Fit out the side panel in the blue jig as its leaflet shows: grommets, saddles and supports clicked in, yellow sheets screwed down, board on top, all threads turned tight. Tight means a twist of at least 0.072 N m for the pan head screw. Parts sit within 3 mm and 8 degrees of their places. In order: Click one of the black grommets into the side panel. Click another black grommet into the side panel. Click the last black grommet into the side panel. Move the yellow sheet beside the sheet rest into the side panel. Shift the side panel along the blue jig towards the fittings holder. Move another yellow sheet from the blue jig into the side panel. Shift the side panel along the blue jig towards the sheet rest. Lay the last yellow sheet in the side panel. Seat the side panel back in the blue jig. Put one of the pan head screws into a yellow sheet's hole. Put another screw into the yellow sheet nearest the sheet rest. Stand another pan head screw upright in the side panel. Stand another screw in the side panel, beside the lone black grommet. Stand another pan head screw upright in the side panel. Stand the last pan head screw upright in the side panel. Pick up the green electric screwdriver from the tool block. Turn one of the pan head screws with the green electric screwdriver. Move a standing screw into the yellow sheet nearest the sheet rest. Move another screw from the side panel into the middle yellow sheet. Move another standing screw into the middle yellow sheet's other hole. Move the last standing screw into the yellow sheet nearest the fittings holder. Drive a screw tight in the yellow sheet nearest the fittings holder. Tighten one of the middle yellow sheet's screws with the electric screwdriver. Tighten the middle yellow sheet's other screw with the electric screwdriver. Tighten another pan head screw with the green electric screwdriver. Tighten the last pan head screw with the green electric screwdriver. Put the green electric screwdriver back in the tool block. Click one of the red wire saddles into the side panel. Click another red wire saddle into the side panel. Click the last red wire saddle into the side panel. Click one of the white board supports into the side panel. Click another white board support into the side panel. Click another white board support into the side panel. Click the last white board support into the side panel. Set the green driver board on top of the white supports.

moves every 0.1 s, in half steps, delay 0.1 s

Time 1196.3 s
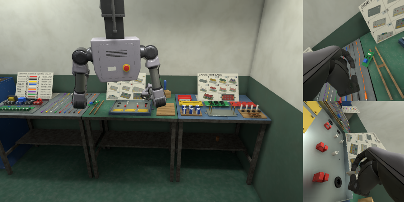C524 R486688683498585552416471545001t516534608i522555609m505545563r488543556l472540551e513644570 L348651656499600499519500402009t515471608i522437610m505456574r489460566l473462560e371643565

R444508516532486490500t502507497i500494497
R444514516532488488500t502508497i500493496
R448520517530488489500t501507497i499494497
R464532511520492493500t501504498i500496498
R484538506509496496500t502505498
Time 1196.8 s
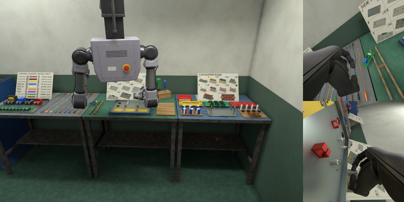C524 R469691690499564577407470523000t516534608i522555609m505545563r488543556l472540551e500645571 L348651656499600499519500402009t515471608i522437610m505456574r489460566l473462560e371643565

R496524501t502506497i500494497
R500508500t502505498i500496498
R500502500500498500500t501505498
hold
hold
